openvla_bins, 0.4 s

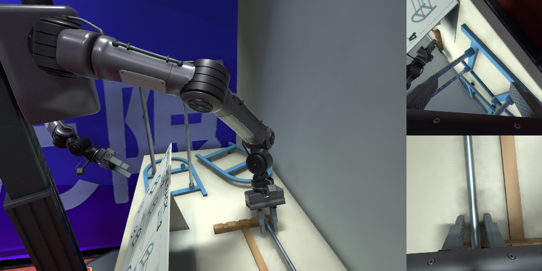R 203 287 700, 15 99 4, -98 15 -13, 28. L -306 142 901, 88 48 2, -23 40 89, 110. Base. Camera 579, -5 -91 -40

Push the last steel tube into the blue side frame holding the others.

128 128 128 128 128 128 0 128 128 128 128 128 128 255 128 128 128
